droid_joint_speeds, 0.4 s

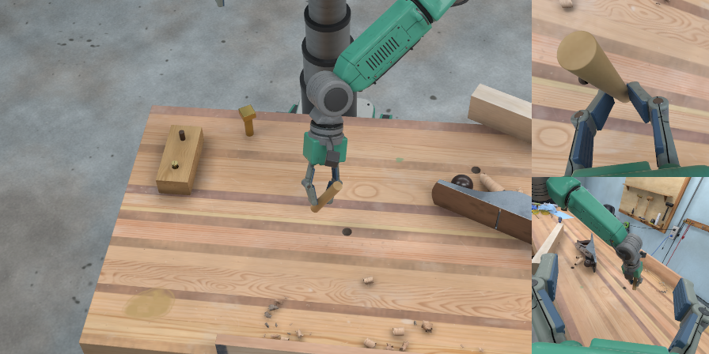R joints 139 56 58 144 2 24 113, 411 -84 364, 57 82 -7, 82 -57 3, 116. L joints 113 8 47 72 101 46 -88, 704 106 92, 47 -1 -88, 45 -86 25, 19. Torso joints 339. Camera 1765 320 1481, -61 -18 -77, -21 98 -7

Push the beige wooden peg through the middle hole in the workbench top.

[0.00, 0.00, 0.00, 0.00, 0.00, 0.00, 0.00, 0.00, 0.00, 0.00, -0.08, 0.00, -0.06, 0.02, -0.74, 1.00, 0.001]
